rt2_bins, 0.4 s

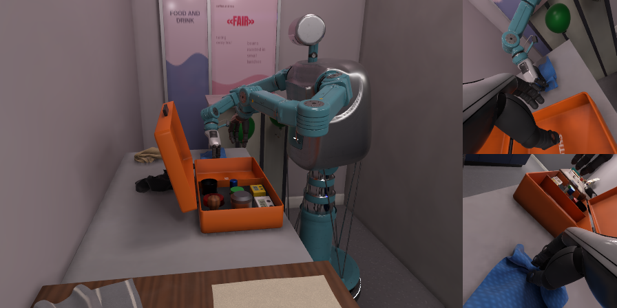R 481 -68 820, 0 0 -100, 1 100 0, 2, tips 16 35 125, 22 50 126, 4 52 125. L 406 132 963, 0 0 -100, -34 94 0, 55, tips 15 -12 125, 21 -82 126, 4 -82 126. Base. Camera 620 1407 1340, -13 -94 -31, -99 14 0

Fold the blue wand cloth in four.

0 127 131 128 128 128 128 152 127 99 132 129 159 132 128 152 130 128 128 128 128 128 128 110 128 128 128 128 128 128 128 128 128 128 128 128
